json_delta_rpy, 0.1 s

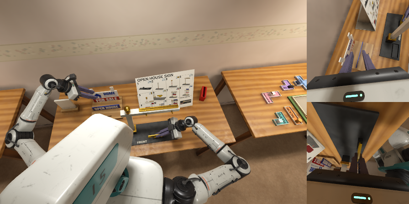R 356 -140 70, -18 68 -71, -97 -26 0, 4. L 515 297 240, 32 -43 -85, -80 -60 0, 35. Base. Camera 67 -122 1008, 50 4 -87, 11 -99 2

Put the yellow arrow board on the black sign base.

{"right": {"position": {"x": 0.2, "y": 0.3, "z": -2.2}, "rotation": {"roll": 0.0, "pitch": 0.1, "yaw": -0.3}, "grip": 0.00}}
